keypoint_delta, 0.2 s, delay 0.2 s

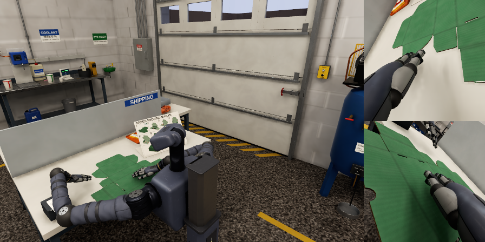R -261 956 1230, -29 96 0, -96 -29 3, 30, tips 55 104 74, 27 144 97, 4 153 102, -17 145 97, -40 123 85. L -661 914 1109, 3 100 2, -25 3 -97, 30, tips 55 -104 75, 27 -144 97, 5 -153 102, -17 -145 97, -40 -121 87. Base. Camera 1739, -1 38 92, 100 2 0

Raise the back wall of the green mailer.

R496536479469493507481487502t501500499i500499500m500500500r500500500l500500500 L477520516495502517510499502t500500500i500501500m500501500l500498498
